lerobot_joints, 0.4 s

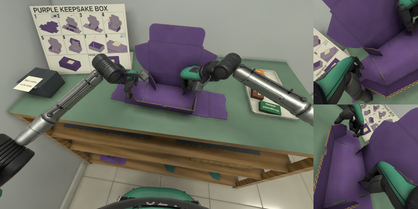R joints 55 45 -59 103 56 -55 3, 536 -98 42, 12 -1 -99, 69 72 7, 0, tips 13 42 124, 16 53 126, 6 45 62, -10 43 56, -22 42 50. L joints 38 35 -40 110 28 -79 36, 519 127 38, -1 0 -100, -99 17 1, 33, tips 15 -14 108, 16 -80 109, 6 -44 75, -10 -40 66, -21 -39 59. Torso joints 273. Base. Head 3 47. Camera 116 4 470, 61 3 -79, 5 -100 0
{"right_j1.pos": 54.5, "right_j2.pos": 45.0, "right_j3.pos": -58.7, "right_j4.pos": 102.9, "right_j5.pos": 55.6, "right_j6.pos": -54.8, "right_j7.pos": 2.8, "right_grip.pos": 0, "right_thumb_x.pos": 13.2, "right_thumb_y.pos": 41.8, "right_thumb_z.pos": 123.9, "right_index_x.pos": 16.3, "right_index_y.pos": 53.2, "right_index_z.pos": 126.1, "right_middle_x.pos": 6.4, "right_middle_y.pos": 44.6, "right_middle_z.pos": 62.5, "right_ring_x.pos": -10.3, "right_ring_y.pos": 43.1, "right_ring_z.pos": 55.7, "right_little_x.pos": -22.0, "right_little_y.pos": 41.9, "right_little_z.pos": 50.4, "left_j1.pos": 37.5, "left_j2.pos": 35.4, "left_j3.pos": -39.8, "left_j4.pos": 110.0, "left_j5.pos": 28.1, "left_j6.pos": -79.1, "left_j7.pos": 35.5, "left_grip.pos": 34, "left_thumb_x.pos": 14.7, "left_thumb_y.pos": -14.3, "left_thumb_z.pos": 108.1, "left_index_x.pos": 15.5, "left_index_y.pos": -79.6, "left_index_z.pos": 108.7, "left_middle_x.pos": 6.4, "left_middle_y.pos": -44.0, "left_middle_z.pos": 74.6, "left_ring_x.pos": -10.0, "left_ring_y.pos": -40.2, "left_ring_z.pos": 66.5, "left_little_x.pos": -21.2, "left_little_y.pos": -39.2, "left_little_z.pos": 59.1, "t1.pos": 273.4, "forward.pos": 0.0, "left.pos": 0.0, "turn_left.pos": 0.0, "pan.pos": 2.9, "tilt.pos": 47.1}

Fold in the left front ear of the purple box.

{"right_j1.pos": 54.0, "right_j2.pos": 44.3, "right_j3.pos": -59.4, "right_j4.pos": 101.3, "right_j5.pos": 56.4, "right_j6.pos": -54.5, "right_j7.pos": 1.7, "right_grip.pos": 0, "right_thumb_x.pos": 18.4, "right_thumb_y.pos": 70.6, "right_thumb_z.pos": 110.0, "right_index_x.pos": 22.8, "right_index_y.pos": 21.4, "right_index_z.pos": 109.5, "right_middle_x.pos": 6.4, "right_middle_y.pos": 44.6, "right_middle_z.pos": 62.4, "right_ring_x.pos": -10.4, "right_ring_y.pos": 43.3, "right_ring_z.pos": 55.6, "right_little_x.pos": -21.4, "right_little_y.pos": 41.5, "right_little_z.pos": 50.7, "left_j1.pos": 41.3, "left_j2.pos": 26.8, "left_j3.pos": -44.6, "left_j4.pos": 108.2, "left_j5.pos": 22.5, "left_j6.pos": -84.2, "left_j7.pos": 39.5, "left_grip.pos": 34, "left_thumb_x.pos": 15.2, "left_thumb_y.pos": -14.0, "left_thumb_z.pos": 108.9, "left_index_x.pos": 15.4, "left_index_y.pos": -79.5, "left_index_z.pos": 108.6, "left_middle_x.pos": 6.4, "left_middle_y.pos": -43.6, "left_middle_z.pos": 74.0, "left_ring_x.pos": -10.1, "left_ring_y.pos": -40.2, "left_ring_z.pos": 66.1, "left_little_x.pos": -21.0, "left_little_y.pos": -39.2, "left_little_z.pos": 59.0, "t1.pos": 272.8, "forward.pos": 0.0, "left.pos": 0.0, "turn_left.pos": 0.0, "pan.pos": 3.0, "tilt.pos": 47.1}
